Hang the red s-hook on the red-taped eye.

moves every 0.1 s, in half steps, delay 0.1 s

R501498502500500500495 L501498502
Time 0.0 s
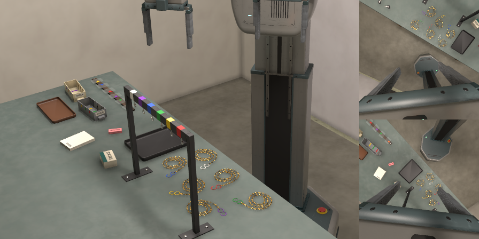C529 R480681704500600500594500465128e418627759 L566672680500600500406500535128e646611654

R505504496500508500500
R509512489500520500488
R517528473500544500500
R524544458500568500488 L504500502
R530558446500588500500e518510447
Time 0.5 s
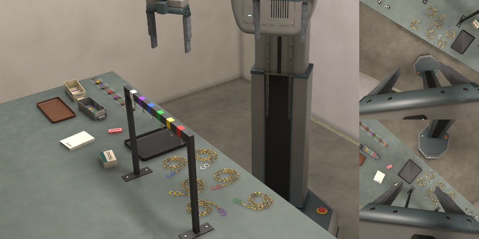C529 R482685700500600501584500446099e419629755 L566671680500600500406500535128e646611654

R534566441500598500488
R535568440500602500500
R534568441500602497488
R533568439499602498500
R533568439499602498487e529524442
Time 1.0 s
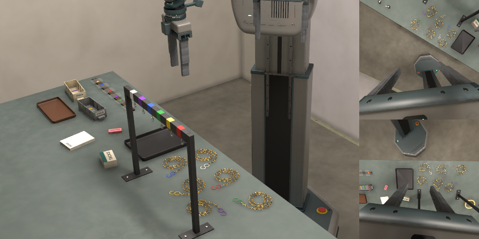C529 R488698689501600501534501406075e423631745 L566672680500600500406500535128e646611654

R533570439500604500500
R534570441500604500488
R532572442502602499500
R532570442500602500488 L501498502
R530572443500602500500e537536446
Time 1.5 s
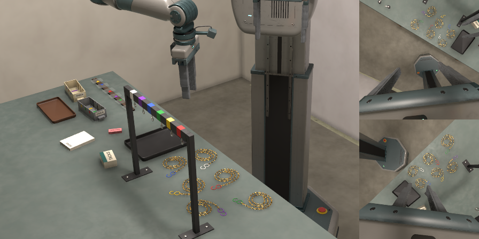C529 R496715675502600502454503411038e431639730 L566672680500600500406500535128e646611654

R530572443500602500489e540536446
R530572443500602500500
R532574445502604499500
R530574446502604499500
R528576447502602499500
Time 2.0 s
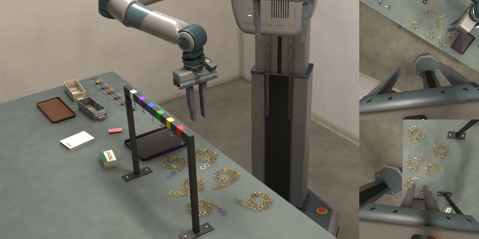C529 R502729664503600502409504460027e438645722 L566672680500600500406500535128e646611654

R527576448502602499500
R527578448501602502500
R526580451503604500500e551548458
R525580452503602500500e549552465
R524582455503602500500e551554465
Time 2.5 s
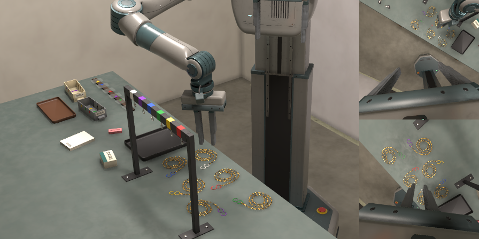C529 R508747651504600502408503540027e450658711 L566672680500600500406500535128e646611654

R524584458503602500500
R522584462503602500500
R519582464501598502500
R514574472501586502500
R510562480501572502500
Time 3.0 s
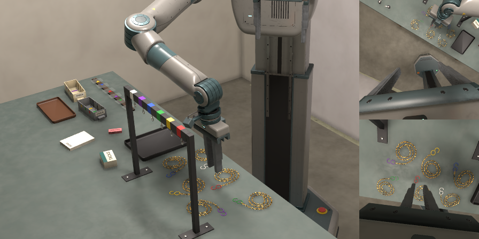C529 R512765643505600502457501590027e460670706 L566672680500600500406500535128e646611654

R508544487500552500500
R504526495500532500500
R503512498500516500500
hold
hold
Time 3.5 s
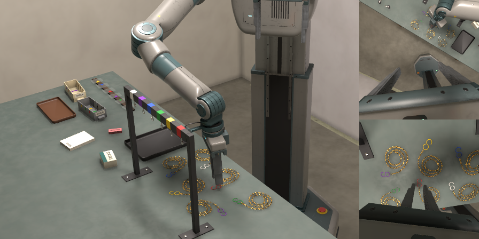C529 R513771641505600501480500598027e463674705 L566672680500600500406500535128e646611654

hold
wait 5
R499496506
hold
hold
hold
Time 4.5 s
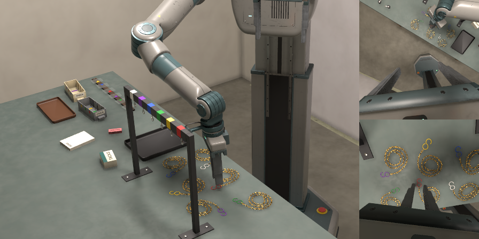C529 R513771641505600501480500598027e463674705 L566672680500600500406500535128e646611654

R500500503
R498510501
R498524501
R498530501
R500526503
R502520503
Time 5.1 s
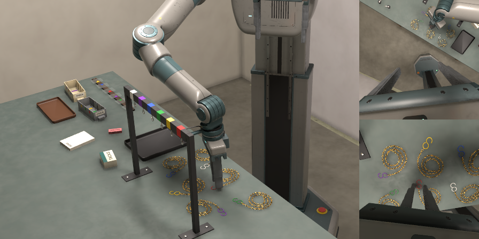C529 R513776641505600501480500598027e464677706 L566672680500600500406500535128e646611654

R506514505
R512508506
R512504506
R515502507
hold
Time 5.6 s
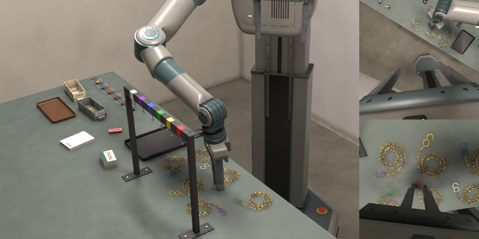C529 R514778642505600501481500598027e465678705 L566672680500600500406500535128e646611654

R512502506499498498500
hold
hold
hold
hold
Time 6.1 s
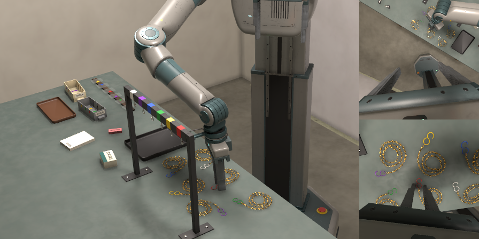C529 R515777642505600501480500598027e465678705 L566672680500600500406500535128e646611654

R505500504
R505498504500502497488
hold
hold
R500500500500500500500
hold
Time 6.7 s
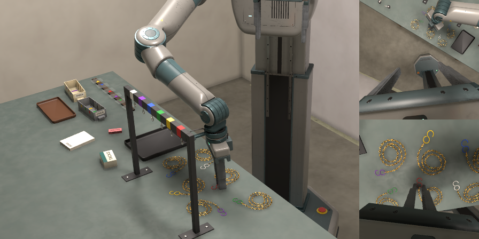C529 R516777642505600501480500598018e465678705 L566672680500600500406500535128e646611654

hold
R500498503
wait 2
R500490503498500501494
R498476501498498501500
R499444498496494508500
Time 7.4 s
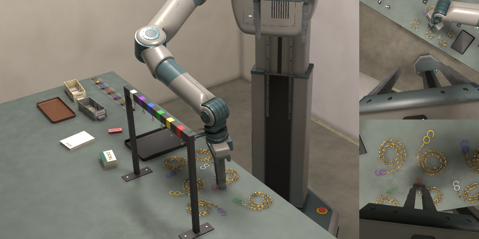C529 R516777642505600501480500598017e465678705 L566672680500600500406500535128e646611654

R495414494495490514500
R494386485492488520500
R491372474492486523500
R489366464492484526500
R486366453493484527500e536406471
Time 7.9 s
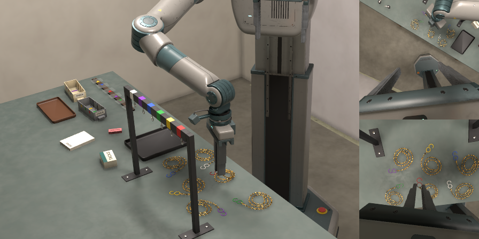C529 R515757639494600496472503596017e465662702 L566672680500600500406500535128e646611654

R482370441493484527500e550410466
R478374429493484527500
R473384418493484527500
R467392407494484529500
R462408404496486528500
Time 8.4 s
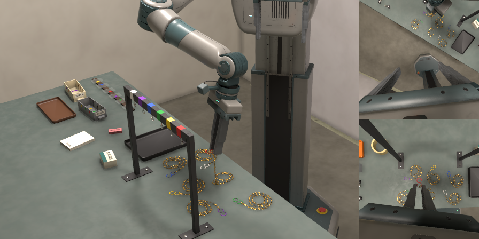C529 R510731624475596489461501592017e476645696 L566672680500600500406500535128e646611654

R458422405494486526500
R457440413495488524500
R455454424495490521500
R462468444496492515500
R469478461497494512500
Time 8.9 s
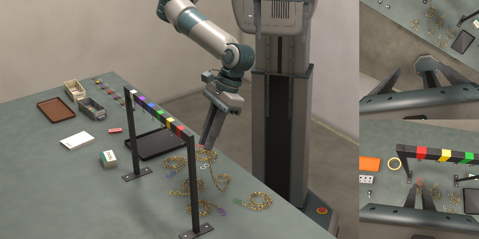C529 R503718606462591485454495588017e489642692 L566672680500600500406500535128e646611654

R478488476
R487494489
hold
R494498502498498501500
hold
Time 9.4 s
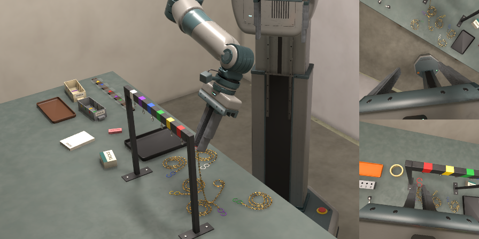C529 R499716600458589482451494587017e494642690 L566672680500600500406500535128e646611654

hold
hold
hold
hold
hold
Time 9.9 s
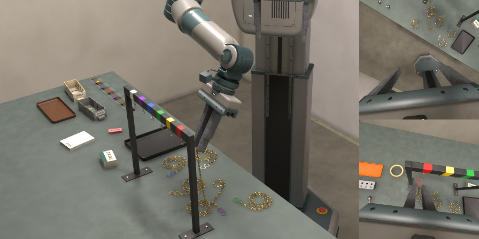C529 R499716600457589482451494587017e494642690 L566672680500600500406500535128e646611654

hold
hold
hold
hold
R494494499
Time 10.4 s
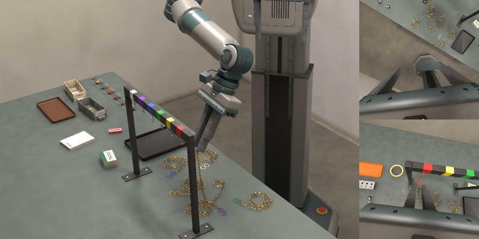C529 R499716600457589482451494587017e494642690 L566672680500600500406500535128e646611654

R488490494498502501500
R483488490
R481486487
R480486490
R484486492
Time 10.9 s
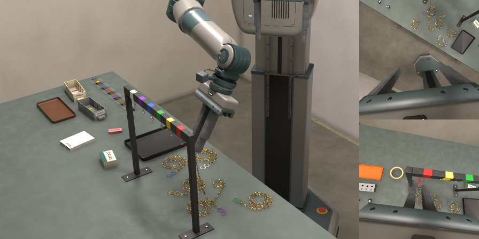C529 R496714598457588482452494587017e495643690 L566672680500600500406500535128e646611654

R486488495
R490488497
R494490502
R495488504
R495488506
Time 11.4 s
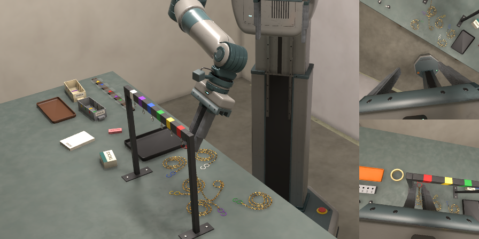C529 R494712596457588482452494587017e497643690 L566672680500600500406500535128e646611654

R496490508
R497492510
R498496511499502498500
R501498512
R504500512498504501500
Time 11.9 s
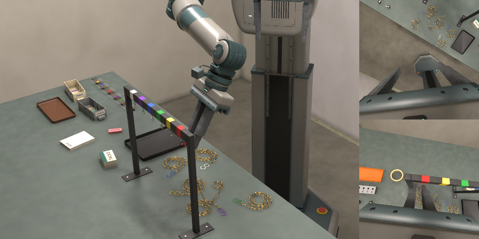C529 R494711597457588482452495588017e495641690 L566672680500600500406500535128e646611654

R504502509492514506500
R504504505484524512500
R504506502476532515500
R504506499475532516500
R502504499478528514500
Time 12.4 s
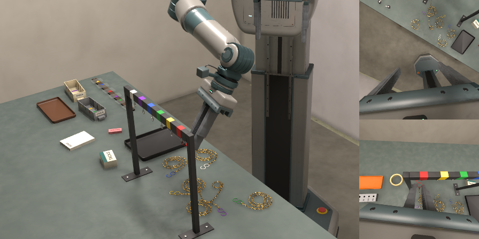C529 R495712597449584480465501594017e497642690 L566672680500600500406500535128e646611654

R500502500481522511500
R498500501489514508500
hold
hold
hold
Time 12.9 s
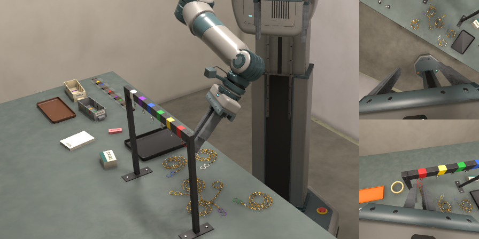C529 R495713596441578479476508597017e502644689 L566672680500600500406500535128e646611654

hold
R499498506499500498500
hold
hold
hold
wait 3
